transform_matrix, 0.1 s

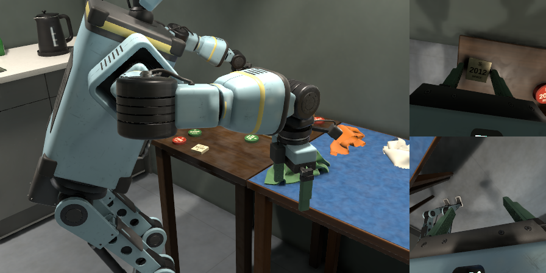R 336 -507 957, 0 0 -100, 0 -100 0, 110. L 625 543 776, 23 11 -97, 43 -90 0, 62. Base. Camera -29 -1198 1442, 23 88 -42, 96 -27 -4
right matrix: 1.000 0.000 0.000 0.336 0.000 -1.000 0.000 -0.507 0.000 0.000 -1.000 0.957; gripper: 0.110
left matrix: 0.875 0.426 0.231 0.625 0.412 -0.905 0.108 0.543 0.255 0.001 -0.967 0.776; gripper: 0.062
base: 0.000 0.000 0.000

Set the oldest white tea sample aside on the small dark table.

left matrix: 0.875 0.425 0.231 0.625 0.411 -0.905 0.108 0.543 0.256 0.000 -0.967 0.774
